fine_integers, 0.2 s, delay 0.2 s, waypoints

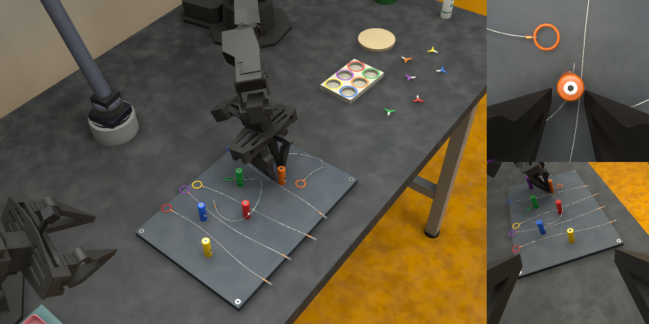R 306 -329 193, 30 76 -58, 91 -40 -6, 66. L 383 30 23, 22 -4 -97, -16 -99 0, 23. Camera 759 -598 819, -40 56 -72, 85 52 -7
30617,-32920,19284,-20282,-12745,-9883,6600,38295,2960,2296,30908,-2481,3503,2304

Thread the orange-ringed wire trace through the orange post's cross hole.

30669,-32907,19269,-20281,-12740,-9909,6600,38086,3302,2896,30863,-2494,3593,2296
